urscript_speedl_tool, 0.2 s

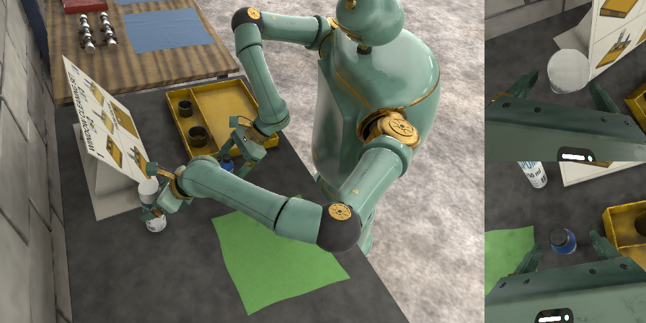R 8 783 672, -57 78 -27, -42 0 91, 91. L -172 749 523, -61 76 22, 34 0 94, 99. Base. Camera 1686, 5 75 66, 100 -7 0

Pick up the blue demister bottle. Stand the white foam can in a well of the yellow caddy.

speedl(in_tool([0.033, -0.004, 0.074, 0.00, 0.00, 0.00]), a=5) # right
rq_move(44) # right
speedl(in_tool([0.041, -0.004, 0.058, 0.00, 0.00, 0.00]), a=5) # left
rq_move(26) # left
set_base([0.000, 0.000, 0.00])
